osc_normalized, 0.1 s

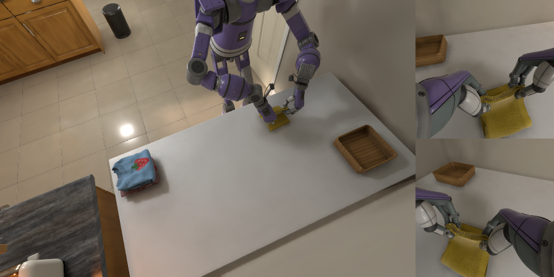R 506 -44 879, -30 42 -85, 95 5 -31, 0, tips 14 40 123, 21 55 125, 4 56 124, -13 52 122. L 502 40 878, -26 -45 -85, -95 -4 32, 2, tips 14 -38 124, 20 -55 125, 5 -56 124, -13 -51 122. Base. Camera 991 -527 1833, -46 10 -88, 38 92 -9

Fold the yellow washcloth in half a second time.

[0.026, 0.001, -0.029, -0.002, 0.006, 0.000, 1.00, 0.000, 0.000, 0.000, 0.000, 0.000, 0.000, 0.000, 0.000, 0.000, 0.000, 0.000, 0.000, 0.025, -0.001, -0.027, -0.003, 0.014, 0.002, 1.00, 0.000, 0.000, 0.000, 0.000, 0.000, 0.000, 0.000, 0.000, 0.000, 0.000, 0.000, 0.000, 0.000, 0.000, 0.000]
